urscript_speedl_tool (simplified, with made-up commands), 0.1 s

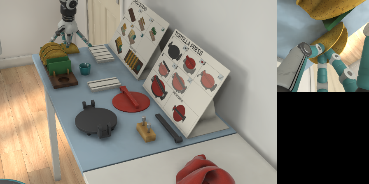R -346 861 1902, -12 98 17, -25 -19 95, 1, tips 0 -9 147, 109 -35 133, 6 6 150, -6 6 149, -112 -36 130. Base. Camera 921, 1 51 86, 100 -3 0

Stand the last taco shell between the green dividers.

speedl(in_tool([0.000, 0.000, 0.000, 0.00, 0.00, 0.00]), a=5)
rq_move(255)
set_thumb([0.000, 0.000, 0.000])
set_index([-0.023, 0.006, 0.027])
set_middle([-0.009, -0.010, -0.006])
set_ring([0.005, -0.002, 0.012])
set_little([0.016, 0.001, 0.011])
set_base([0.000, 0.000, 0.00])
